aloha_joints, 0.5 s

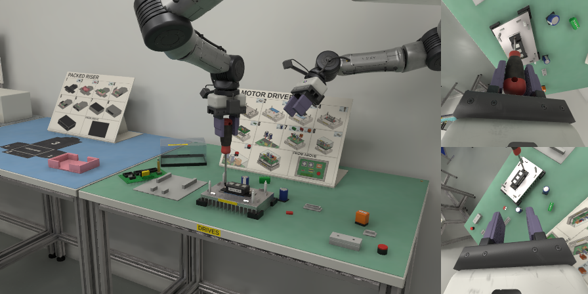R joints 36 32 -68 95 -99 50 -34, 428 -25 1107, -6 72 -69, 96 -14 -23, 42. L joints 52 38 -89 94 58 -72 -122, 456 191 1060, -2 1 -100, -5 -100 -1, 33. Torso joints 690. Base. Camera -542 782 1349, 83 -48 -28, -49 -87 1
[0.908, 0.664, -1.545, 1.634, 1.017, -1.250, -2.132, 0.35, 0.630, 0.554, -1.192, 1.663, -1.736, 0.871, -0.599, 0.44, 0.690, 0.000, 0.000, 0.000]

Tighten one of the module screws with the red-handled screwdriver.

[0.989, 0.665, -1.671, 1.637, 1.046, -1.177, -2.714, 0.21, 0.631, 0.555, -1.192, 1.663, -1.735, 0.872, -0.598, 0.44, 0.690, 0.000, 0.000, 0.000]
